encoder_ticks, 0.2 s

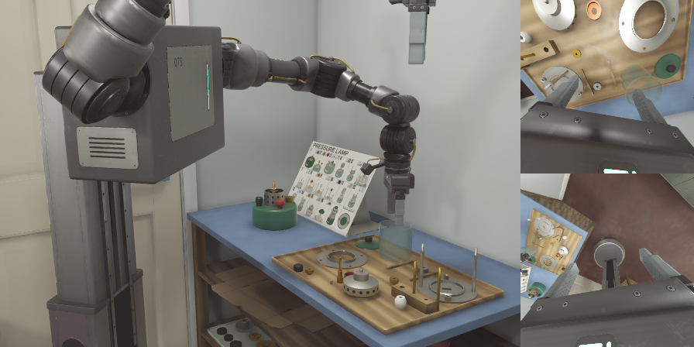R joints 141 -1 -131 70 -74 61 150, 555 -103 607, 0 0 -100, 0 -100 0, 110. L joints 79 58 -99 83 -71 -4 130, 499 488 162, 0 0 -100, -25 97 0, 98. Torso joints 891. Base. Camera 580 -1041 639, -28 93 -23, 96 28 -2
3651,2033,558,2842,1204,2743,3757,110,2942,2705,923,2997,1242,2004,3526,98,891,0,0,2048

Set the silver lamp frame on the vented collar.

3652,2033,558,2842,1204,2744,3757,110,2946,2591,937,2877,1222,2021,3563,98,891,0,0,2048
